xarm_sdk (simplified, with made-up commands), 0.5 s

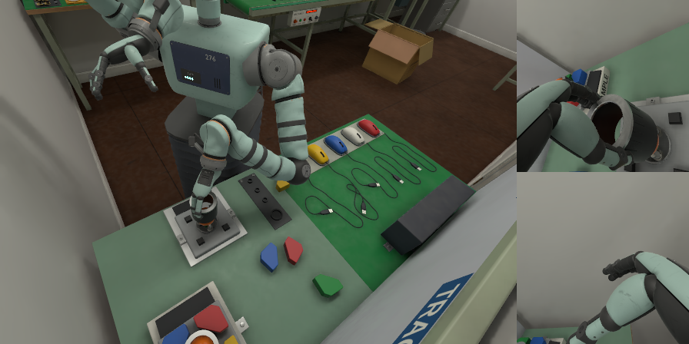R 380 2 460, 68 51 -53, 60 -80 0, 81, tips 13 -10 103, 18 89 104, 3 90 105. L 398 148 161, 0 0 -100, -100 -4 0, 67, tips 14 -1 104, 18 -81 105, 3 -81 105. Base. Camera 699 348 742, -62 -12 -78, -31 95 9
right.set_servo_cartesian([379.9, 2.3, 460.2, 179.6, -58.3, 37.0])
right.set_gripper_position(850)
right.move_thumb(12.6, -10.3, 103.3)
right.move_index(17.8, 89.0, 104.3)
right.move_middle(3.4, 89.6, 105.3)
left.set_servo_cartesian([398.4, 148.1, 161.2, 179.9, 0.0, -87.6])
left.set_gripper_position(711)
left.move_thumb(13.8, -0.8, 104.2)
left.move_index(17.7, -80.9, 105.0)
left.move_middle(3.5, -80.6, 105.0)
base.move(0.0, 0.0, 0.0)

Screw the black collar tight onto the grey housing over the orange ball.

right.set_servo_cartesian([379.7, 2.7, 460.2, 179.6, -58.2, 37.0])
left.set_servo_cartesian([398.2, 148.7, 102.1, 179.9, -0.1, -87.6])
left.set_gripper_position(555)
left.move_thumb(14.7, -16.9, 104.2)
left.move_index(17.7, -70.2, 106.0)
left.move_middle(4.0, -74.8, 105.0)
base.move(0.1, 0.1, 0.0)
